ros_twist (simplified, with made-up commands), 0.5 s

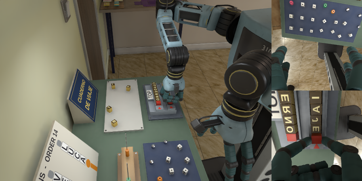R 336 -121 933, 0 0 -100, -99 14 0, 15, tips 18 -16 131, 19 15 132, -19 -19 81, -19 12 105. L 360 241 1091, 0 0 -100, 0 -100 0, 112, tips 19 66 131, 19 -66 131, -19 -66 131, -19 66 131. Base. Camera 607 480 1504, -15 -77 -62, -98 21 -3

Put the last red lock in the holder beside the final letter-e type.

right_twist: {linear: {x: 0.001, y: -0.001, z: -0.016}, angular: {x: 0.00, y: 0.00, z: 0.00}}
right_gripper: {position: 0.000}
right_thumb: {thumb_x: 0.000, thumb_y: 0.000, thumb_z: 0.000}
right_index: {index_x: 0.000, index_y: 0.000, index_z: 0.000}
right_middle: {middle_x: 0.000, middle_y: 0.000, middle_z: 0.000}
right_ring: {ring_x: 0.000, ring_y: 0.000, ring_z: 0.000}
left_twist: {linear: {x: 0.000, y: 0.000, z: 0.000}, angular: {x: 0.00, y: 0.00, z: 0.00}}
left_gripper: {position: 0.112}
left_thumb: {thumb_x: 0.000, thumb_y: 0.000, thumb_z: 0.000}
left_index: {index_x: 0.000, index_y: 0.000, index_z: 0.000}
left_middle: {middle_x: 0.000, middle_y: 0.000, middle_z: 0.000}
left_ring: {ring_x: 0.000, ring_y: 0.000, ring_z: 0.000}
cmd_vel: {linear: {x: 0.000, y: 0.000}, angular: {z: 0.000}}
